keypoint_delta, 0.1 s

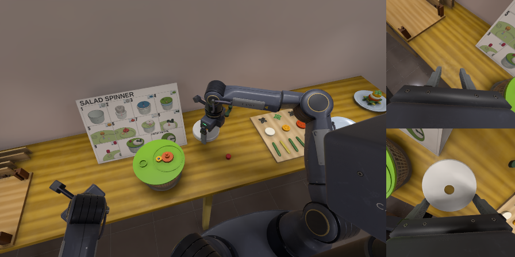R 65 689 543, 0 100 1, 61 0 79, 108. L -379 655 237, -53 76 37, 57 0 82, 45. Base. Camera 840, -2 77 64, 100 2 0

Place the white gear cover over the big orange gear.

R479474462517499495485499506 L500500500 B500500500
